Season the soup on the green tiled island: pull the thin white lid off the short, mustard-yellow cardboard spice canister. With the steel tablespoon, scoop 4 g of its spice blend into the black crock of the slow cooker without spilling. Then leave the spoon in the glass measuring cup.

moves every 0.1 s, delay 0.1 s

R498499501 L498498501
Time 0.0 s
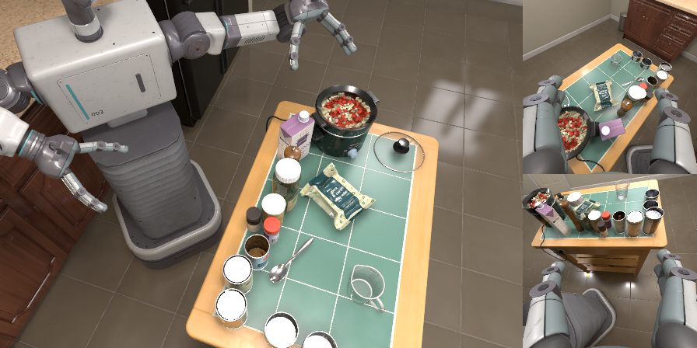C558 R416674356576564495482513402126t500425646i512574647m488574647e308704344 L537642421532558425408499460126t500575645i512426647m488426647e523685516

hold
L499499500
R499499500 L499501499500501500500
L500503497500501501500
L500504496501501502500e502502495
L500505495501502503500e502503494
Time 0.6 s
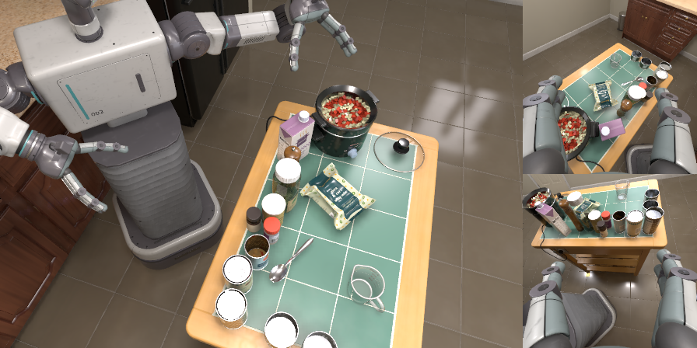C558 R416675356576565495482513402126t500425646i512574647m488574647e309704344 L537643420531559425408498461126t500575645i512426647m488426647e523686516

L500506494501503503500e502504494
L500508492501503503500e502505494
L500510490501504503500e502506492
L499510489501504504500e502506492
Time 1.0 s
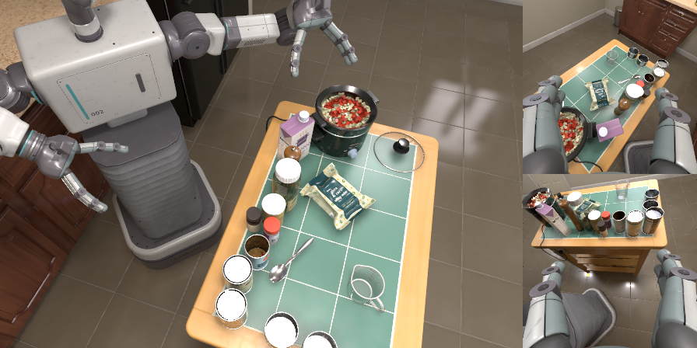C558 R416675356576565495482513402126t500425646i512574647m488574647e309704344 L538647417525561425407495465126t500575645i512426647m488426647e524689513

L498511487501505504500e503506489
L497512485502506504500e504506487
L496513482502506504500e504506485
L494513480502507504500e504505484
